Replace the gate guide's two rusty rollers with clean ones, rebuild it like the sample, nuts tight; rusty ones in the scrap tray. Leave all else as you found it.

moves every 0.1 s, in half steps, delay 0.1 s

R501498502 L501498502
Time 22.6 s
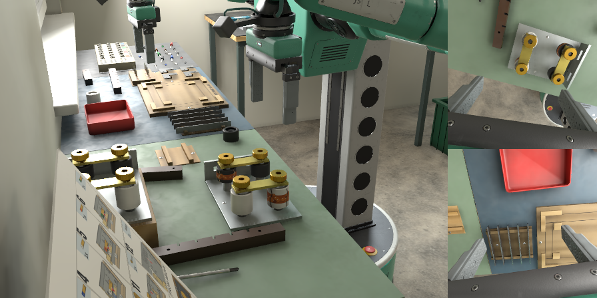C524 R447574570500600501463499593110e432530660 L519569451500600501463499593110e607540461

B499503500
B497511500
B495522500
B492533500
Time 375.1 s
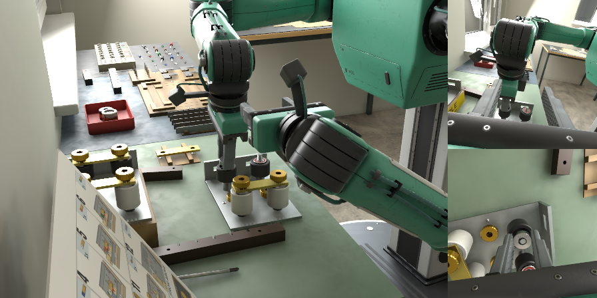C524 R497603472495598520473479594025e492545555 L514561437472506596596499528059e601608417

hold
R500482506
R501482509
hold
hold
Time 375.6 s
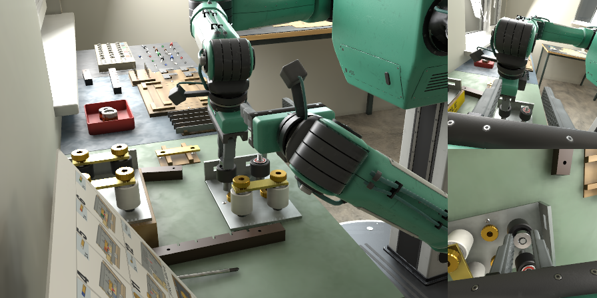C524 R497603472494598519473480594025e492545555 L514561437472506596596499528059e601608417

hold
R501482511
R500482513
hold
hold
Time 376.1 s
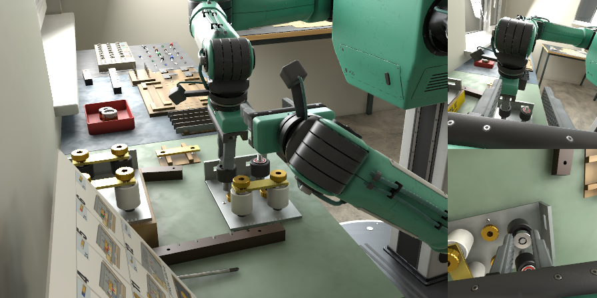C524 R497603472494598518473481594025e491545556 L514562437472506596596499528059e601608417

hold
R500480515
R499480516
hold
hold
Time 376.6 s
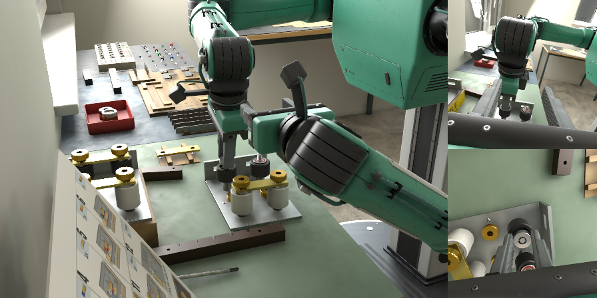C524 R497602473495598518473481595025e491545556 L514562437472506596596499528059e601608417

hold
R499488510
R500492506502502501500
R501496504494502498500
R501498502487500496500
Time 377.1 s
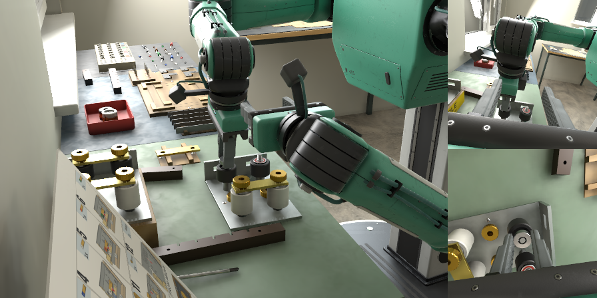C524 R497602472495598518474482595025e491545556 L514561438472506596596499528059e601608417

R501500504487500496500
R501500504490500497500
hold
hold
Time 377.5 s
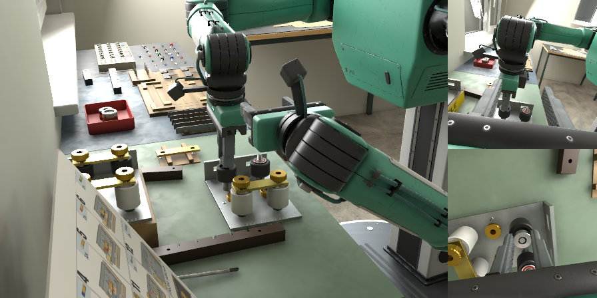C524 R497602472497600508473491596025e489547560 L514561438472506596596499528059e601608417

hold
R501500502500500500510
R501500502500500500507
hold
hold
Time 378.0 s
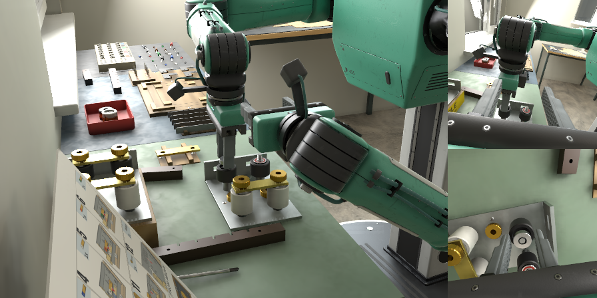C524 R497603472497600508473492596032e489547560 L514561438472506596596499528059e601608417

hold
R501502502
R501504502
hold
hold
